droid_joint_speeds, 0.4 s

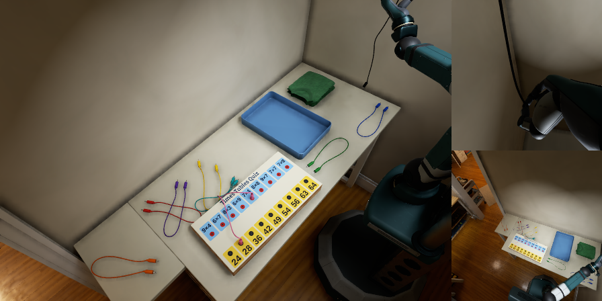R joints 39 -12 116 -48 -119, 430 -351 615, 5 -72 70, 100 8 2, 2, tips 17 35 107, 18 58 108, 6 45 63. Torso joints 486. Base. Camera 155 825 1098, 45 -41 -79, -75 -66 -8

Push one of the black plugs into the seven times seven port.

[0.00, 0.01, -0.04, 0.00, -0.02, 1.00, 0.000, 0.000, 0.000, 0.000, 0.000, 0.000, 0.000, 0.000, 0.000, 0.000, 0.000, 0.000, 0.000]
